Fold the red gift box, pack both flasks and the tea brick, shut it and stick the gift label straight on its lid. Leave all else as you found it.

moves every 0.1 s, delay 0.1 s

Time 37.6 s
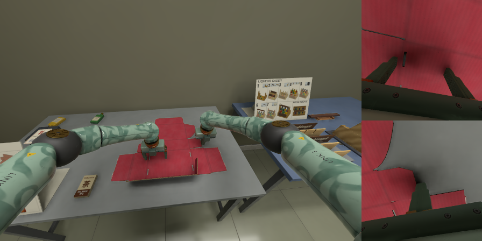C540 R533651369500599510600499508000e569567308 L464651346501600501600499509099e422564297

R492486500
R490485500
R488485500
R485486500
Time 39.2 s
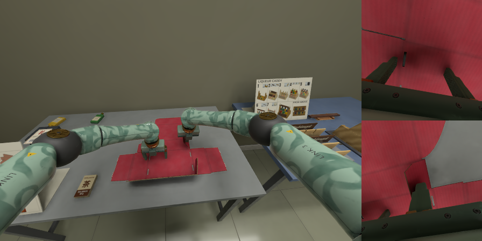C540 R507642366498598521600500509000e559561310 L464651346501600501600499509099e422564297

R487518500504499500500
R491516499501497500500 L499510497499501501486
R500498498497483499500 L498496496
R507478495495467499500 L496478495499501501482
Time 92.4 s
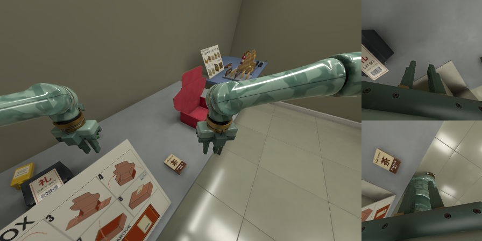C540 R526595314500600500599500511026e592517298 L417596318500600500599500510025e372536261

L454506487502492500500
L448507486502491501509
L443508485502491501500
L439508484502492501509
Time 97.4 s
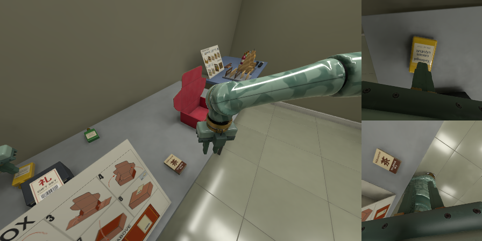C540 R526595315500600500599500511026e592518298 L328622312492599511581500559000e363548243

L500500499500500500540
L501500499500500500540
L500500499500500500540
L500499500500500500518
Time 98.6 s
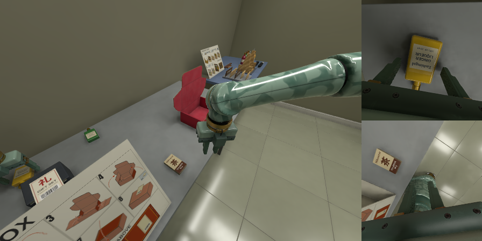C540 R526595314500600500599500511026e592517298 L328633312491599510578500563084e365551246

hold
L500499500500500500460
L500499500500499500460
L501500499500500500460
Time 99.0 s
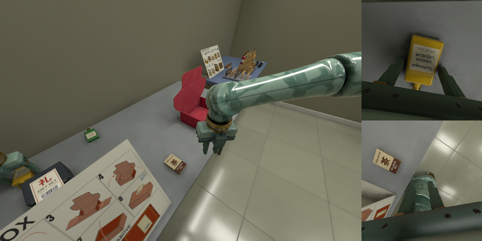C540 R526595315500600500599500511026e592517298 L328634312491599510578500563059e365552247

L501500499501500500490
L500500499501500500490
L500500500500500500490
hold
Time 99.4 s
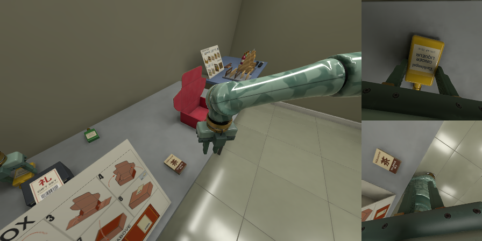C540 R525595315500600500599500511026e592518298 L328633312491599511577500563057e365552247

L500493500
L500482500
L500475500
L500473500
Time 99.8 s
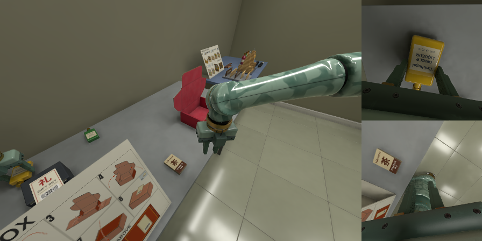C540 R526595314500600500599500511026e592517298 L328630312491599511577500563057e365551245

L500480500
L501491500
hold
hold
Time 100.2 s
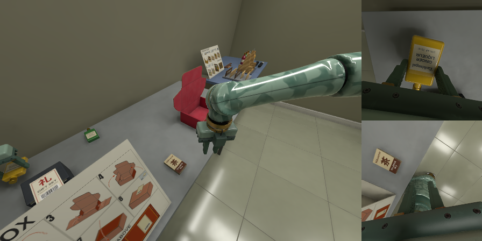C540 R526595315500600500599500511026e592517298 L328622312491599511577500563057e364548243

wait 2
L500499499
hold
L500498499
L500498499
hold
L500499499
R504498501 L500496499
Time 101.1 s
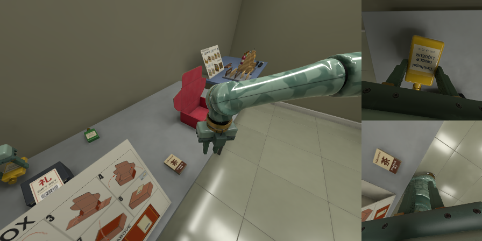C540 R526595315500600500599500511026e592518298 L328622312491599511577500563057e364548243

R517493507 L502482500500501500500
R531488513 L505467500500503500500
R542484517 L511458501500503500500
R547482519 L517456502500503500500
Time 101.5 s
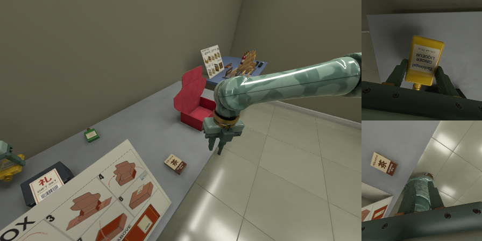C540 R533592318500600500599500511026e599518294 L329615312492599511579500562057e363546241

R549482520 L526456503500503500500
R548482521 L536457504500503500500
R543484518 L545460505500503500500e498487495
R534487514 L552464506500503499500
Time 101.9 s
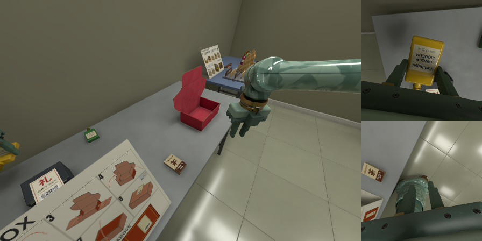C540 R553585327499600500599501511026e611519285 L340596313491599512582500558057e362542236

R519493508 L555467506500504499500
R506497502501500499500 L557467506500504499500
L558467506499503499500
L559467507499503499500
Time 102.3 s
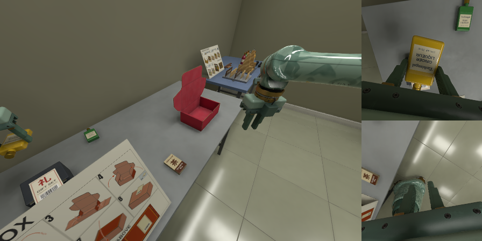C540 R562581330499600500599501511026e615520281 L360582315492599512584500554057e362537237

L558468507500503500500
L556469506500503500500
L554470505500504499500
L552472505500504499500
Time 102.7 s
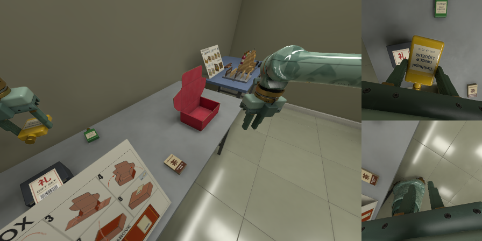C540 R562581330500600500599500511026e615520281 L388567318492599512587501550057e366529246

L547474505500503499500
L543476504500503499500
L538478504500503500500
L531482503500503500500
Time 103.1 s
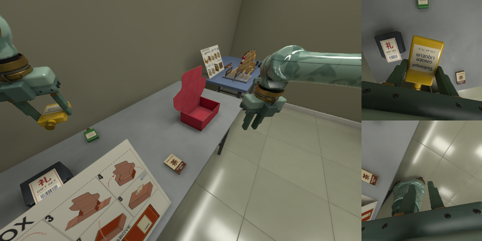C540 R562581330500600500599500511026e615520281 L409555320494599513589500545057e372519255

L517490501
L505497500
hold
hold
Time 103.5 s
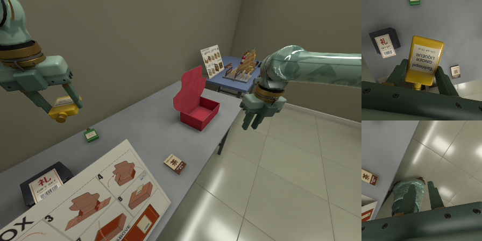C540 R562581330500600500599500511026e615520281 L417551321494599513590500543057e376515259

hold
B500499503
B500498509
B500496514
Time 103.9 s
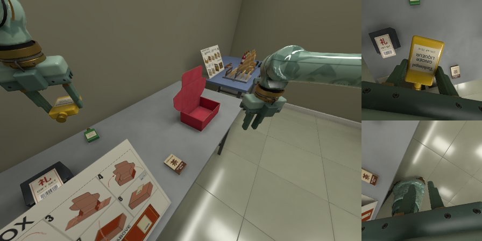C540 R562581330500600500599500511026e615520281 L417551321494599513590500543057e377515259

B500494519
B499493525
B499492531
B500490536
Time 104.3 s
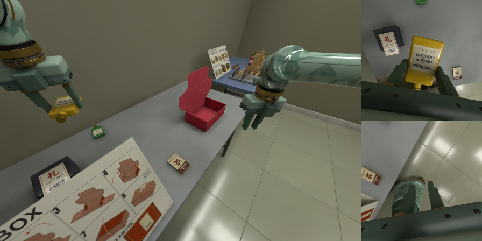C540 R562581330500600500599500511026e615520281 L417551321494599513590500543057e376515259

B500488541
B500487546
B499486550
B499485555
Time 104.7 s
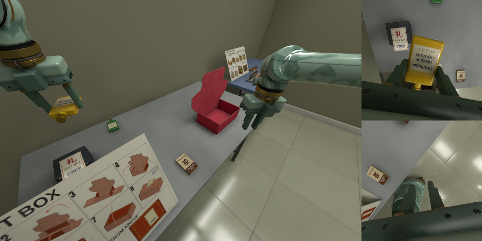C540 R562581330500600500599500511026e614520283 L417551321494599513590500543057e376515257

B500483559
B500482562
B500481566
B500481569
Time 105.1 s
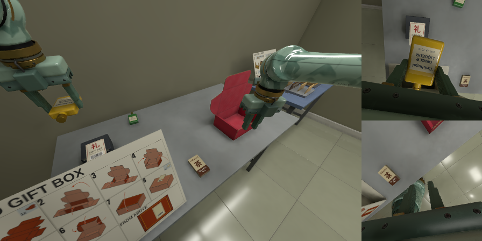C540 R562581330500600500599500511026e615520281 L417551321494599513590500543057e376515259

B500480573
B500479575
B500478578
B500477580
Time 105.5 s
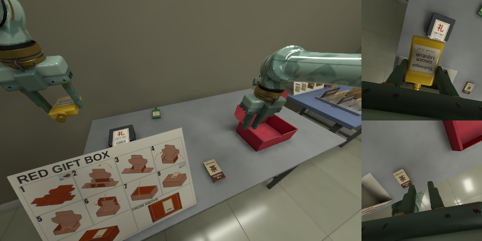C540 R562581330500600500599500511026e615520281 L417551321494599513590500543057e377515259

B500477581
B500477583
B500477583
B500476584
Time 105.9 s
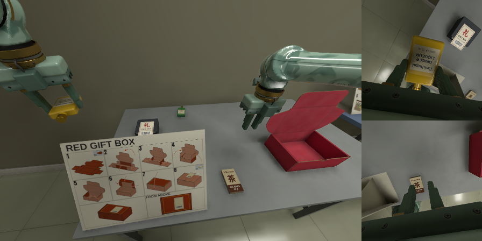C540 R562581330500600500599500511026e615520281 L417551321494599513590500543057e376515259

B500476584
B500477583
B500477583
B500477582
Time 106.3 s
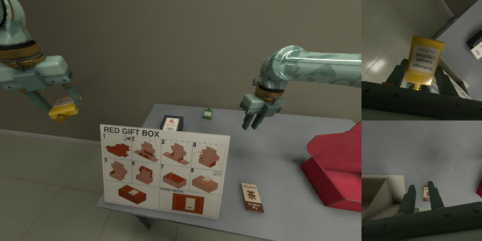C540 R562581330500600500599500511026e615520281 L417551321494599513590500543057e376515259

B500477581
B500478579
B500479577
B500479574
